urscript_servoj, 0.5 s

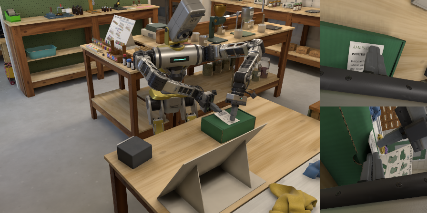R joints 87 -2 -119 109 -2 -90 27, 448 116 95, 93 33 -17, 16 6 98, 0. L joints 112 38 -122 93 104 -48 71, 547 145 101, 32 -28 -91, 30 -88 37, 0. Torso joints 375. Base. Camera 1725 -525 842, -86 22 -46, 25 97 -1
servoj([1.5153, -0.0386, -2.0767, 1.8990, -0.0357, -1.5781, 0.4645]) # right
rq_move(255) # right
servoj([1.9602, 0.6675, -2.1215, 1.6252, 1.8111, -0.8359, 1.2327]) # left
rq_move(255) # left
set_torso([0.375])
set_base([0.000, 0.000, 0.0000])

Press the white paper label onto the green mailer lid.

servoj([1.5155, -0.0373, -2.0758, 1.8967, -0.0328, -1.5727, 0.4638]) # right
servoj([1.9240, 0.6617, -2.1294, 1.6178, 1.7832, -0.8052, 1.2401]) # left
set_base([0.000, 0.000, 0.0003])
